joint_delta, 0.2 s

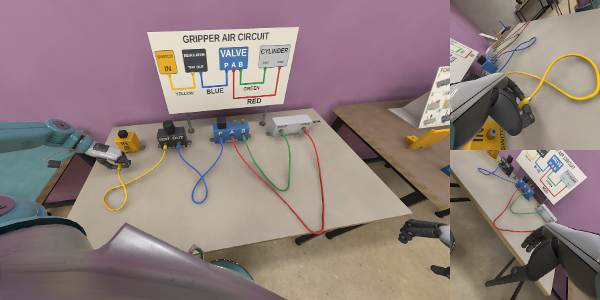R joints 72 105 -84 129 101 -39 -28, 330 -371 997, 1 0 -100, 73 68 0, 47, tips 15 16 124, 21 78 125, 4 78 125. L joints 49 94 -82 79 149 -55 -108, 302 549 892, 0 1 -100, -50 87 0, 1, tips 18 -36 105, 19 -58 107, 7 -45 63. Torso joints 352. Base. Head 21 49. Camera 126 28 1406, 62 24 -75, 36 -93 0

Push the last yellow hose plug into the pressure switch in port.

R500499500500499500501501t500500500i500500500m500500500 L512453520420479441506499t502484492i504517489m500500500 E499500
